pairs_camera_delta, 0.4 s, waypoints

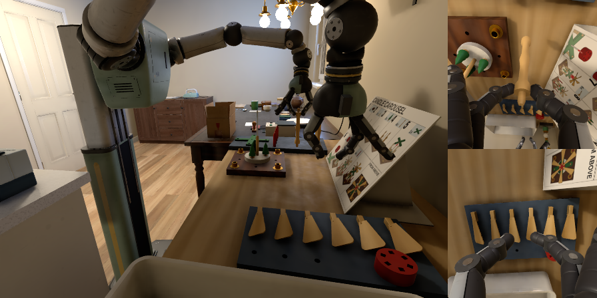R 227 6 478, 8 89 45, 97 3 -23, 21, tips 0 -20 145, 23 100 132, 0 19 147, -23 99 132. L 306 -153 922, -9 99 -7, 96 7 -28, 17, tips 0 18 145, 23 -86 142, 0 -17 146, -23 -86 142. Base. Camera 371, -5 -95 -32

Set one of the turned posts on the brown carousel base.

R: position x=+0 y=+0 z=+0 grip=-1 thumb thumb_x=+0 thumb_y=+0 thumb_z=+0 index index_x=+0 index_y=+3 index_z=-3 middle middle_x=+0 middle_y=+0 middle_z=+0 ring ring_x=+0 ring_y=+4 ring_z=-4 | L: position x=-72 y=+15 z=-35 rotation rx=+1.5 ry=+27.0 rz=+9.0 grip=-15 thumb thumb_x=+0 thumb_y=-5 thumb_z=-2 index index_x=+0 index_y=-4 index_z=-3 middle middle_x=+0 middle_y=+8 middle_z=-3 ring ring_x=+0 ring_y=-4 ring_z=-3 | base forward=+0 left=+0 turn_left=+0.0
